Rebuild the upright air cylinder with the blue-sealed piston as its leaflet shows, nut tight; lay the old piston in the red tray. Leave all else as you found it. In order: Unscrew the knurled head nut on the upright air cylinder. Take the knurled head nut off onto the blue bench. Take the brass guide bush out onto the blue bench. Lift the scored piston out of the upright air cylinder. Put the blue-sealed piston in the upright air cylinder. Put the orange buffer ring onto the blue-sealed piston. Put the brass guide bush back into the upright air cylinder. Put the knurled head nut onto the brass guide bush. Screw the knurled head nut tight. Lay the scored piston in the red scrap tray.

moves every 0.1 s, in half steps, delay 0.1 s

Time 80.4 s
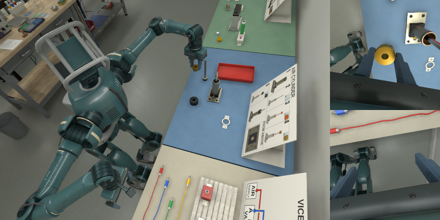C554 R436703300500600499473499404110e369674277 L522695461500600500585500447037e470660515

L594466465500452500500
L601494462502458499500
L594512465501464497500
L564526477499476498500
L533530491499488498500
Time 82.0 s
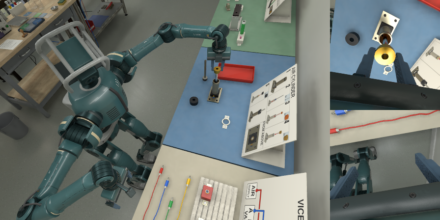C554 R436703300500600499473499404110e369674277 L548695452500600500599500486037e485656490

L500508500
hold
hold
hold
L498522501
L498548501
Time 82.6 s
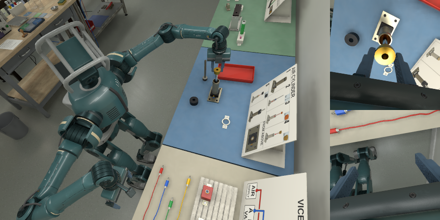C554 R436703300500600499473499404110e369674277 L548697452500600500599500486037e485657491

L500564500
L502564499
L500552500
L500538500
L500528500
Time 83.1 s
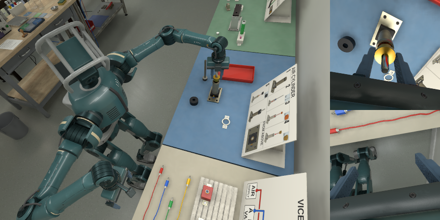C554 R436703300500600499473499404110e369674276 L548711452500600500599500486037e486663494

L500522500
L500512500
hold
hold
L500504500500500500511
hold
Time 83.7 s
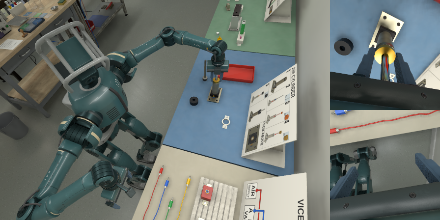C554 R436703300500600499473499404110e369674277 L548716452500600500599500486037e486665494

hold
hold
L498484501500500500522e497486499
L500458500
L499430498
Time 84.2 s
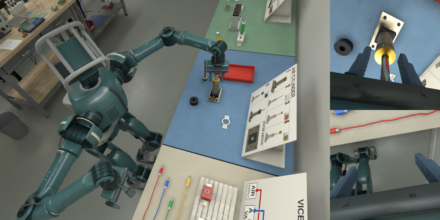C554 R436703300500600499473499404110e369674276 L548715452500600500599500486057e486664494

L499412498
L483414495
L459430487
L434458476502498499500
L415484470502496499500
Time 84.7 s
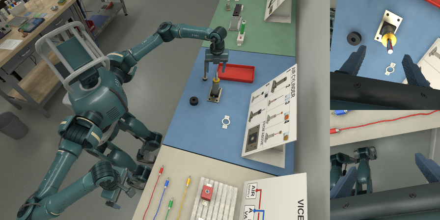C554 R436703300500600499473499404110e369674277 L544695450500600500599500486070e484656493

L406508468501496502500
L406530468499496503500
L420556471499494503500
L439580477e490522527
L459596485501496502500e496524518
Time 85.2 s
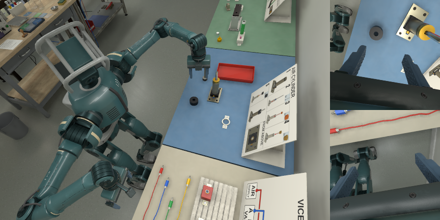C554 R436703300500600499473499404110e369674277 L521699442501600500599499490070e479656503

L476602492500496500500
L488606496498496501500
L495604498498496501500
L498590501
L500566500500498500500
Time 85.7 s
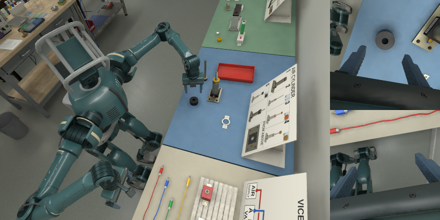C554 R436703300500600499473499404110e369674277 L515726440500600500600500493070e479665506

L500538500
L500516500
hold
hold
hold
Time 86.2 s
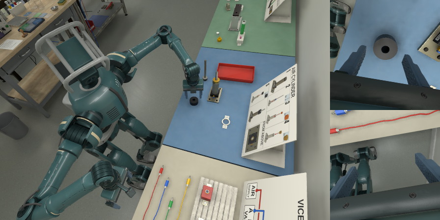C554 R436703300500600499473499404110e369674277 L515736440500600500600500494070e480669506

L500512500
L500528500500500500493
L500542500
L500544500
L500536500
L500526500e503506497
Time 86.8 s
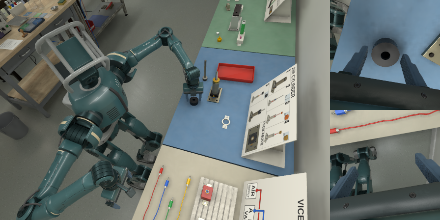C554 R436703300500600499473499404110e369674277 L515743440500600500600500494063e481672505

L500514500e501496497
Le500498500
hold
L500500500500500500460
L500500500500500500460
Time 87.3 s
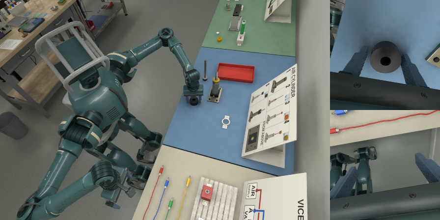C554 R436703300500600499473499404110e369674276 L515747440500600500600500494063e481672505

L500500500500500500460
L500500500500500500460
L500500500500500500490
L500500500500500500490
L500500500500500500490
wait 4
L500468500500496500500
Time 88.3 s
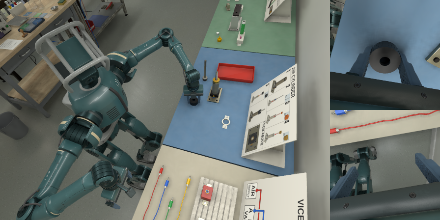C554 R436703300500600499473499404110e369674276 L515747440500600500600500494050e482672505

L500434500500492500500
L500406500500484500500
L500392500500478500500
L500384500500476500500e488454502
L503384501501476502500e490450495
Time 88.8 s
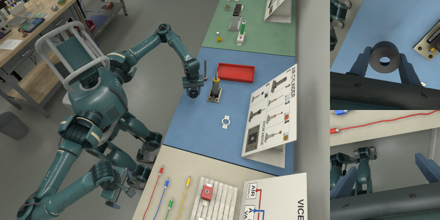C554 R436703300500600499473499404110e369674276 L515726440501600500600500507050e479666506

L510386505501476502500
L522390507500472500500
L543400514500470500500
L563416522500468500500
L585444530500470500500
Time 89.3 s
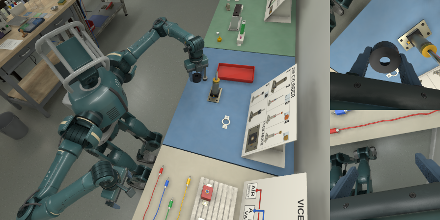C554 R436703300500600499473499404110e369674276 L521697443500600500595500532050e478655504

L599472535502472499500
L602498536502474499500
L594514532501478497500
L563528522501488497500
L529534511501494497500
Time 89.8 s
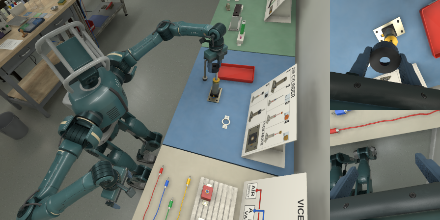C554 R436703300500600499473499404110e369674276 L546693451499600500585501553050e484653492

L510524503
hold
L500502500
hold
L500504500
L500520500
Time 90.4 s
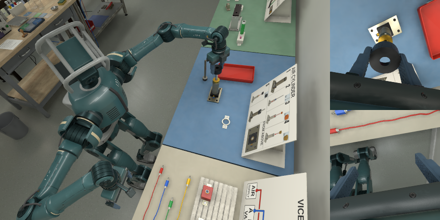C554 R436703300500600499473499404110e369674277 L548697452500600500584500555050e485655491

L500538500
L501554502
L503560501
L500554500
L499542498
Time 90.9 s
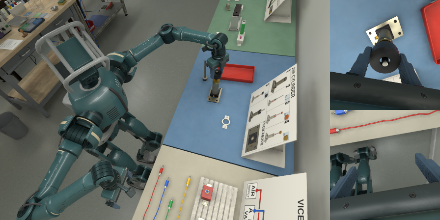C554 R436703300500600499473499404110e369674277 L548708452500600501584500554050e485660493

L500530500e499506504
L500524500e501502502
L500520500
L500518500
L500510500
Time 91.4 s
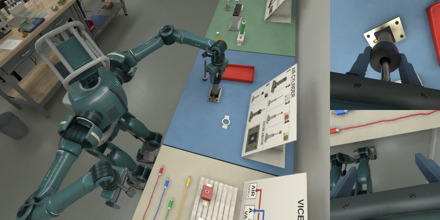C554 R436703300500600499473499404110e369674276 L548716452500600501584499554050e486662494

hold
hold
L500506500500546500500
L500508500500592500500
L499508498500610500500
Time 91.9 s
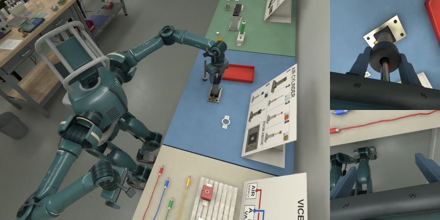C554 R435703300500600499473499404110e369674276 L548716452500600500594500535050e486663494

L499508498500612500500
L499508498500612500500
L497506499500612500500
L497506499500612500500
L497506499499614498500e498502505
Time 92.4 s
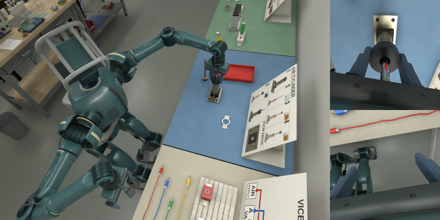C554 R436703300500600499473499404110e369674276 L548717452500600500580500439050e486665494

L497506499499614498500
L497506499499614498500
L497506499500612500500
L497506499500612500500
L497506499500612500500
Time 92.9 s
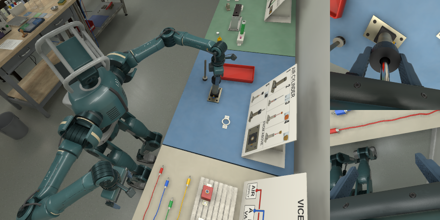C554 R436703300500600499473499404110e369674276 L548717452500600500490500400050e486666494

L496506501500614500500
L496506501500614500500e501500502
L496506501500612500500
L496506501500612500500
L498506501500612500500
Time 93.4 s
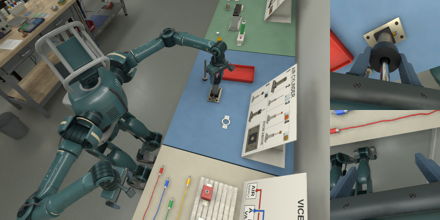C554 R436703300500600499473499404110e369674276 L548717452500600500410500456050e486667495

L498506501502612499500
L498506501502614499500
L498506501502614499500
L498506501502612499500
L498506501499612498500e501498502
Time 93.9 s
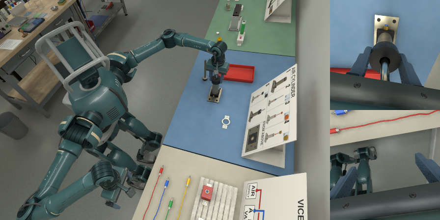C554 R436703300500600499473499404110e369674277 L548717452500600500416500554050e487668495

L498506501499612498500
L498506501499614498500
L498506501499614498500
L498506501499612498500
L498508501500604500510
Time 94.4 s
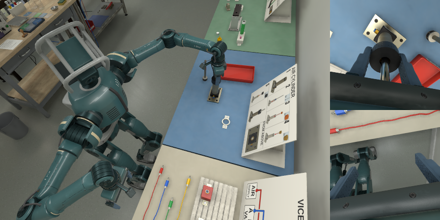C554 R436703300500600499473499404110e369674276 L548717452500600500502500600050e487669495

L498506501500568500508
L500502500
hold
L499500498498492501500
L500500500498454501500
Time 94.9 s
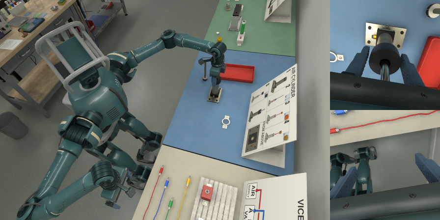C554 R436703300500600499473499404110e369674276 L547718452500600500540500591058e486670495

L500500500500412500500
L500498500501392502500e499492498
L500498500501388502500
L502498499500388500500
L500502500500388500500
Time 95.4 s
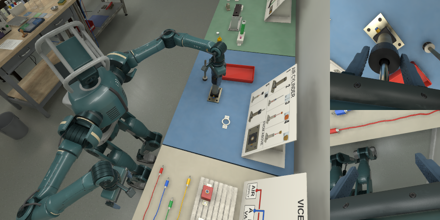C554 R436703300500600499473499404110e369674276 L547717452500600500459500591058e486669495

L500500500500388500500
L500500500500386500500
L500500500500386500500e498494501
L500500500500388500500
L500498500498388501500
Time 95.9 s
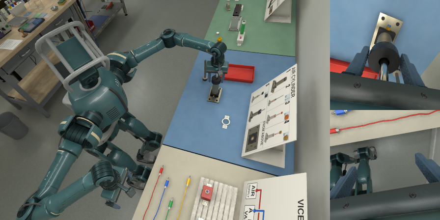C554 R436703300500600499473499404110e369674276 L548718452500600500401500511058e486668495

L500498500498388501500
L500500500500386500500e501492497
L500500500501386502500
L500500500500388500500
L500500500500388500500
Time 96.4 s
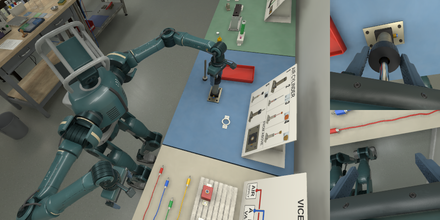C554 R436703300500600499473499404110e369674277 L548717452500600500440500420058e486667495

L500500500500388500500
L500500500500388500500
L500500500500386500500e499490498
L500498500498386501500
L500498500498388501500
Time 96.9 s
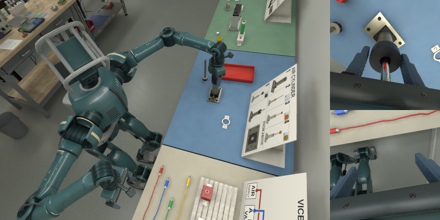C554 R436703300500600499473499404110e369674276 L548717452500600500538500407058e486666495

L498500501501388502500
L500500500501388502500
L500500500500386500500
L500500500500386500500e499490498
L500500500500388500500
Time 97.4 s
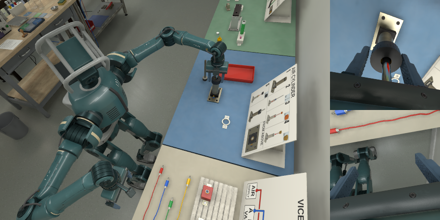C554 R436703300500600499473499404110e369674277 L547717452500600500599500485058e486665495

L500498500498388501500
L500500500499396503500
L500500500501434502500
L500500500500474500500
hold
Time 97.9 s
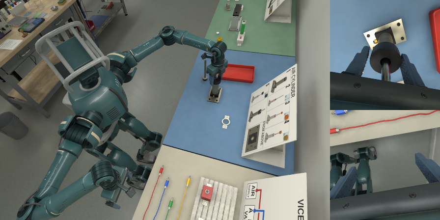C554 R436703300500600499473499404110e369674277 L547717452500600500579500561058e486663494

L500500500500500500460
L500500500500502500460
L500500500500502500460
L497500499500500500460
L497500499500500500490
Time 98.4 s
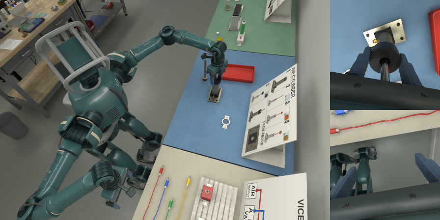C554 R436703300500600499473499404110e369674276 L548717452500600500578500562051e486663495

L497500499500500500490
L497500499500500500490
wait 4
L497500499500548500500
L497500499500594500500
L497500499500612500500
L497500499500614500500
L497500497500614500500e500502500
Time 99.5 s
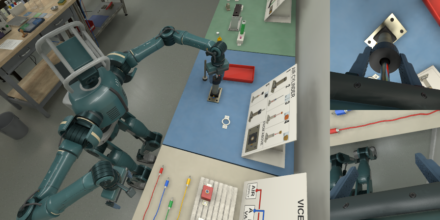C554 R436703300500600499473499404110e369674277 L548717452500600500599500514051e486664495

L497500497500614500500
L497500497499616498500
L495500498499616498500
L495500498499616498500
L495500498499616498500e499498503
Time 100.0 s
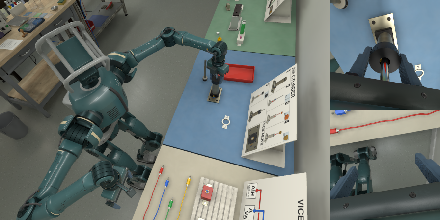C554 R436703300500600499473499404110e369674276 L548717452499600500563501422051e486666494

L495500498499614498500
L496500499499614498500
L496500499500616500500
L496500499500616500500
L496500499498614501500
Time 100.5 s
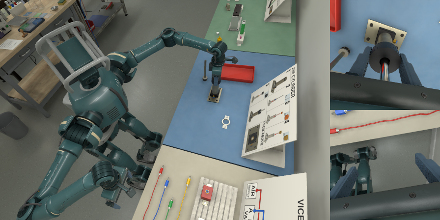C554 R436703300500600499472499404110e369675276 L548717452500600501465501406051e486666494

L496500499500614500500
L496500501500616500500
L496500501500616500500
L496500501500614500500e496500506
L496500501500614500500
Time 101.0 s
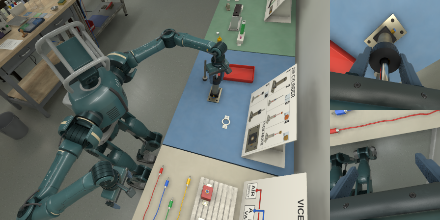C554 R436703300500600499473499404110e369674277 L548717452500600501402500482051e487668494

L496500501500614500500
L496500501500616500500
L498500501500616500500
L498500501498614501500
L498500501498614501500e497498503
